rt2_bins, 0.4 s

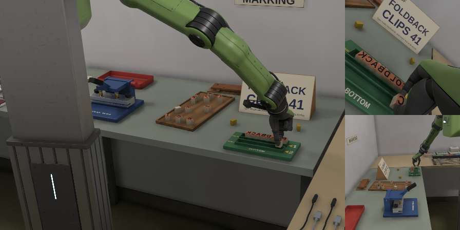R 121 -672 57, -3 -6 -100, 97 -25 -1, 8, tips 16 30 124, 15 63 125, 7 45 63, -10 43 56. Base. Camera -1365 -686 813, 89 22 -41, 21 -98 -6

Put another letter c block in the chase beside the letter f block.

0 128 128 118 122 125 125 255 128 128 128 128 128 128 128 128 128 128 128 128 128 128 128
